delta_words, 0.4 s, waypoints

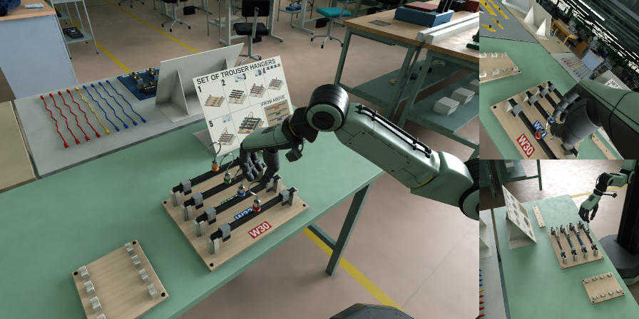R 56 500 543, -1 100 0, -82 -1 57, 14, tips 19 40 148, 27 73 150, 5 73 150, -16 74 145. Base. Camera 709, 1 63 77, 100 -2 0

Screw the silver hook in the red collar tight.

R right 3 near 1 ccw 31 close 1t500500501i500500500m500500500r500500500 B500500500
